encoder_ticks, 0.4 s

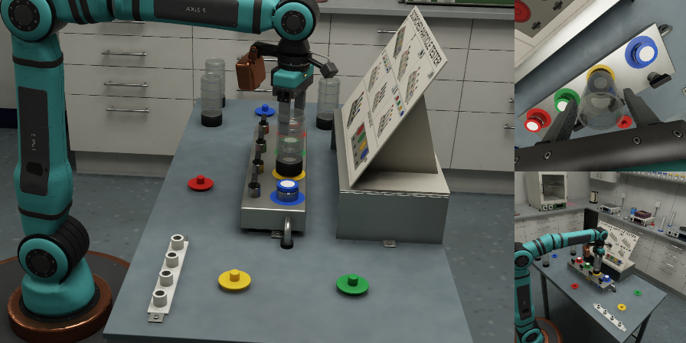R joints -25 -2 95 0 87 -166, 584 240 180, 0 0 -100, 19 -98 0, 71. Base. Camera 1331 -956 753, -51 74 -44, 81 58 2
1768,2024,3126,2049,3041,157,71,0,0,2048

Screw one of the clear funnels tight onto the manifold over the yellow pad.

1768,2025,3126,2048,3042,158,31,0,0,2048
